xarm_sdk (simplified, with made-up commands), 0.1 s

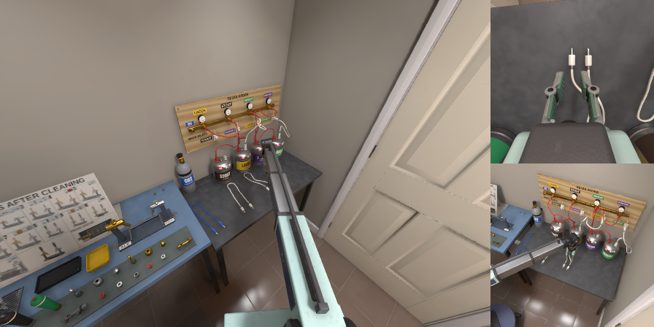R 872 -68 96, -28 -16 -95, -52 85 1, 28. Head -4 38. Camera 41 164 865, 78 -5 -62, -6 -100 0
arm.set_servo_cartesian([872.4, -68.1, 95.8, 179.2, -18.7, -148.3])
arm.set_gripper_position(245)
head.move(-3.6, 38.2)

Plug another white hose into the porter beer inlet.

arm.set_servo_cartesian([867.2, -70.8, 74.8, 180.0, -20.1, -150.6])
head.move(-3.8, 38.3)
